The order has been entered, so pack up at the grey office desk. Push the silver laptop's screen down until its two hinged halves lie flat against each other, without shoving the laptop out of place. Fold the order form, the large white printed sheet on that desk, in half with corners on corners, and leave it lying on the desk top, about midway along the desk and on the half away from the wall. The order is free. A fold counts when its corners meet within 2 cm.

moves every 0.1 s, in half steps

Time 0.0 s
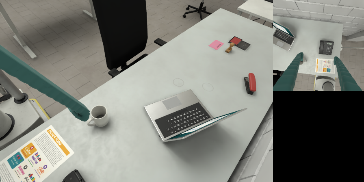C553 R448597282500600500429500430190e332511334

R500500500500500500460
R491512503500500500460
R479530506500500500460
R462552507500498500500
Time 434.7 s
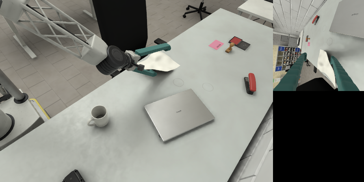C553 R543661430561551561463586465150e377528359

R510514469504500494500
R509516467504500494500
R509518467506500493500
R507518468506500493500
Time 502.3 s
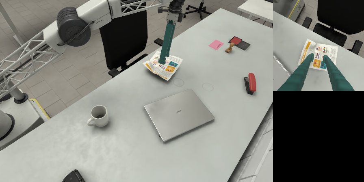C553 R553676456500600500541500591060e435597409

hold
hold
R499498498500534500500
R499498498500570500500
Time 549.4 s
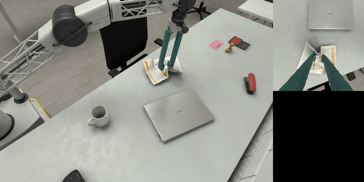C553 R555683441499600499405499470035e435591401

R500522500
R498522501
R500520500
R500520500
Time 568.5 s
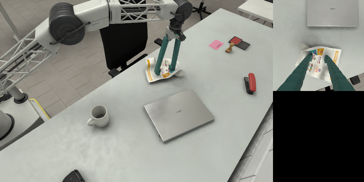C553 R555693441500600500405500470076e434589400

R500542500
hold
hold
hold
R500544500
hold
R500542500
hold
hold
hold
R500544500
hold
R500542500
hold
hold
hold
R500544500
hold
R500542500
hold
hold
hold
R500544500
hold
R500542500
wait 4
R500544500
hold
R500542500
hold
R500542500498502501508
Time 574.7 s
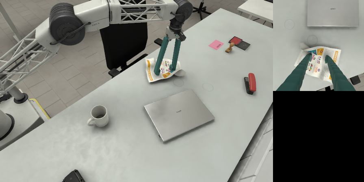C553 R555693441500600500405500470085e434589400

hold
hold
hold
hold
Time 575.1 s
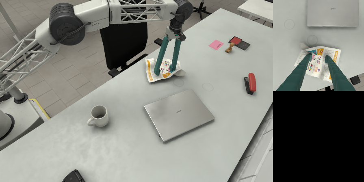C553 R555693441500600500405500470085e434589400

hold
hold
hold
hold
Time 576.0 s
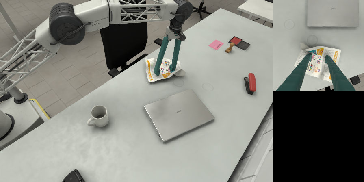C553 R555693441500600500405500470085e434589400

hold
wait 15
R499532498
R499522498
R499510498
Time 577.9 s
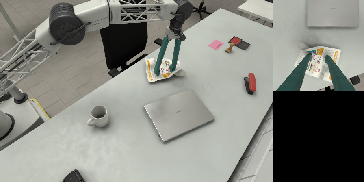C553 R555693441500600500405500470085e434589400

R497498499498500501535
R496484499
R491466499500500500540
R482444498500502500540
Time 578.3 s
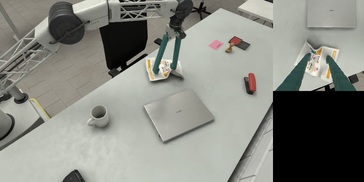C553 R554688441500600500405500470102e433588400

R471426498500502500540
R461418497500500500540
R453420494501498502540
R457436494501500502540
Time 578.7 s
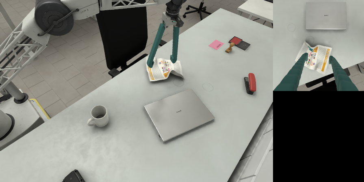C553 R546672441500600500405500470138e426577399

R471458496499500503540
R487480498499500503540
R496494499499500503538
hold
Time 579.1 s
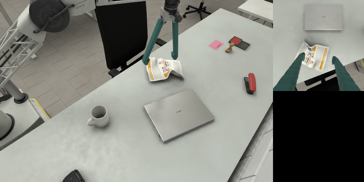C553 R543668440499600500405499470174e423573398

R498500501500500500500
hold
hold
R499502498
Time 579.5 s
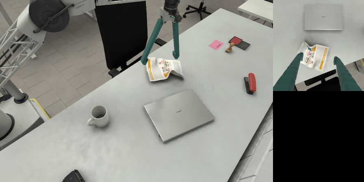C553 R543668440500600500405499470190e423573398

R511510500500504500495
R530526506500514500500
R545546511500522500500
R552554513500524500500
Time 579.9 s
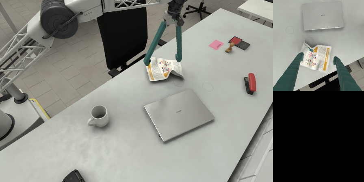C553 R550674442499600500402499481185e428581400

R545550511501520497500
R530542506501514497500
R514528503
R506528500
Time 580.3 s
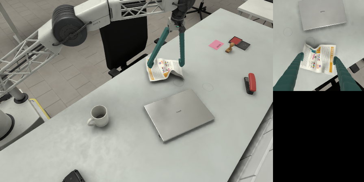C553 R555683443500600500401500489185e435591402

R503532501500502500500
R500530500
R500530500
R499528498
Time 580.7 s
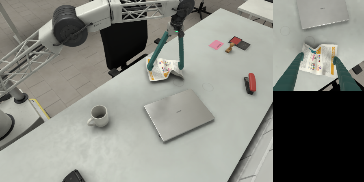C553 R556689443499600500400499490185e435591402

R500530500
R500528500
R500520500
hold
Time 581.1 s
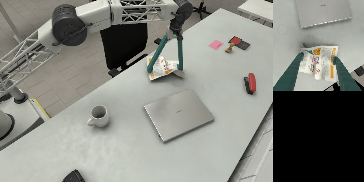C553 R556694443500600500400500490185e434591401

hold
R497500499
hold
hold
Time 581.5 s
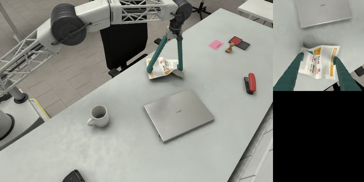C553 R555694443500600500400500490185e434590401

hold
R500500500
R500502500
R500506500
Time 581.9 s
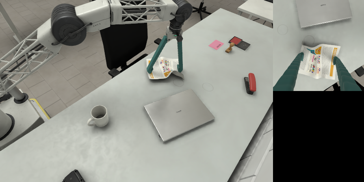C553 R556695443500600500400500490185e434590401

hold
R500504500
hold
R497504499
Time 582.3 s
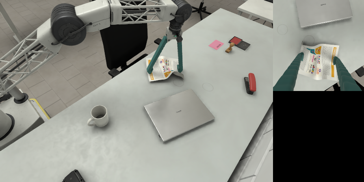C553 R556695443500600500400500490185e434590401

R497504499500500500493
hold
R500502500500500500490
hold
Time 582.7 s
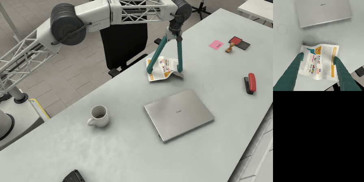C553 R555695443500600500400500490185e434590401

hold
R500504500500500500490
R500504500500500500490
R500504500500500500490
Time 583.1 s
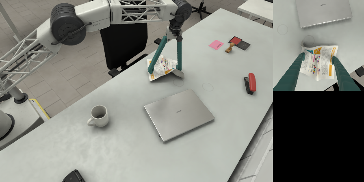C553 R555695443500600500400500490164e434590401

R499504498500500500490
R500504500500500500490
R500504500500500500490
hold
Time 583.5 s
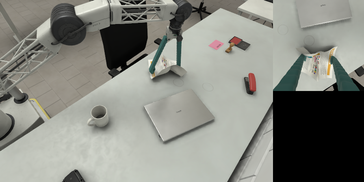C553 R556694443500600500400500490151e434590401

hold
R499506498
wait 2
R500494500500500500524
R500484500
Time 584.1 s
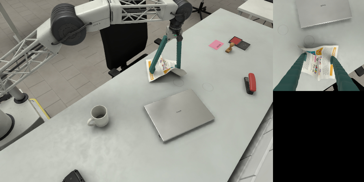C553 R556694443500600500400500490150e434590401

R499474498
R497472499500500500540
R497470499
R496464499
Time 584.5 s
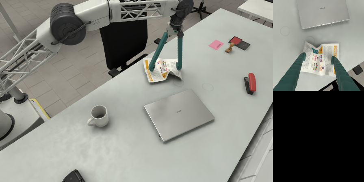C553 R555688443500600500400500490165e434589401

R490446497
R482428496
R470418494
R461422491
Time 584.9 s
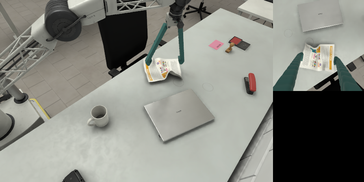C553 R551674442500600500400500490190e431584400

R462438490
R471456491
R483480495
hold
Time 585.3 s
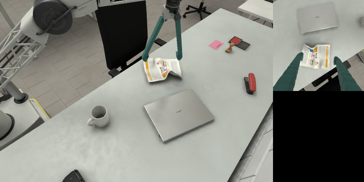C553 R546666441501600500400501490190e425576399

hold
hold
hold
R512512481500498500475
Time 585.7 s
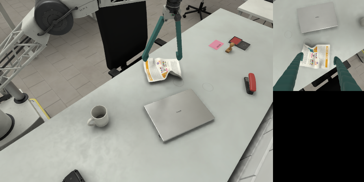C553 R546666441500600500400500490190e425577399

R526528461500496500500
R535540449501494502500
R535542449
R526538461500496500500
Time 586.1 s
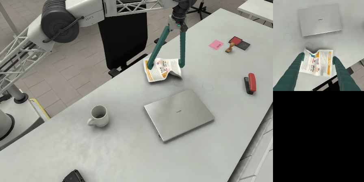C553 R553674431499600500401499487172e431582394

R515534477
R507528489
R502528495
R499528498
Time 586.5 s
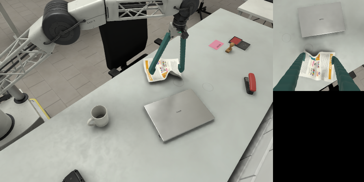C553 R554681429499600500401499486165e432583393

R500530500
R500530500
R500528500
R500528500
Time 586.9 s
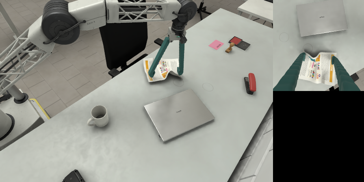C553 R554687429499600500401499486165e432582393

R500528500
R499528498
R497524499
R498514501
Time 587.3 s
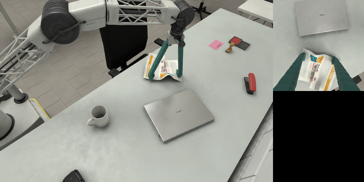C553 R554693429500600500401500486165e431582393

hold
hold
hold
R499500498
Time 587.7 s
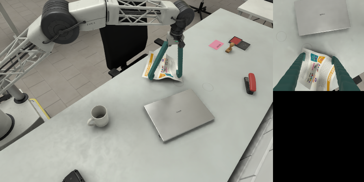C553 R554693429500600500401500486165e431582393

R499502498
hold
R500502500
R500502500
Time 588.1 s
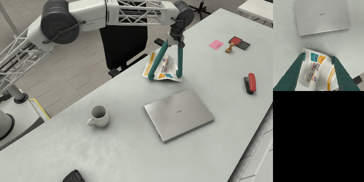C553 R554694429500600500401500486165e431582393

R500504500
hold
hold
R497500499500500500494
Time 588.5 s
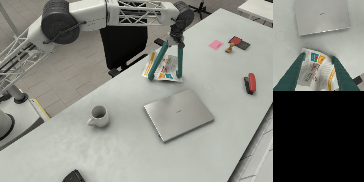C553 R554694429499600500401499486165e431582393

R498502501
R500502500500500500490
R500504500500500500490
hold
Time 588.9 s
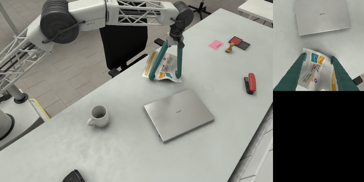C553 R554694429500600500401500486153e431581393

R499506498500500500497
hold
R499506498
R500506500500500500496
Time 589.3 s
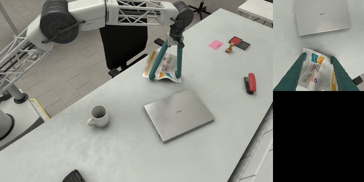C553 R554694429500600500401500486150e431581393

R500504500
R498504501500500500493
hold
R499504498
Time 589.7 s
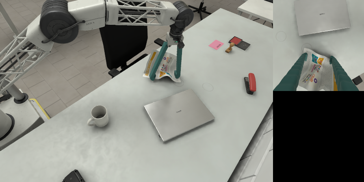C553 R554694429500600500401500486141e431581393

hold
R499506498500500500493
R500504500
hold
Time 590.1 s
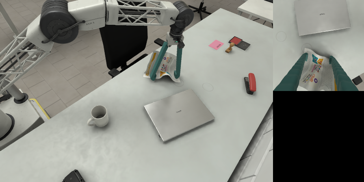C553 R554694429500600500401500486135e431581393

hold
hold
hold
hold
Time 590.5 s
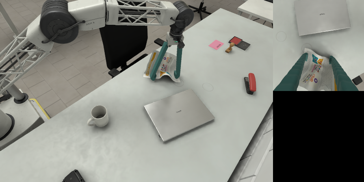C553 R554694429500600500401500486135e431581393

R499506498
hold
hold
hold
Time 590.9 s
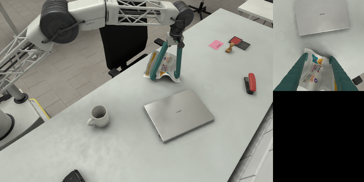C553 R554694429500600500401500486135e431581393

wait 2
R500506500
R500506500500500500525
R500498500
R499488498
R499478498
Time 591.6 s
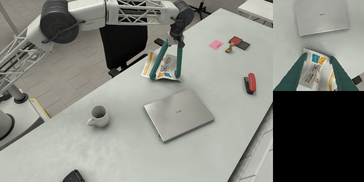C553 R554692428500600500401500486146e431581393

R500470500500500500540
R500468500500500500540
R498464501
R497446499
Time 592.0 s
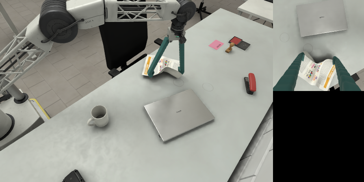C553 R554685429500600500401500486181e430581392

R497422499
R488408496
R474406493
R467420491
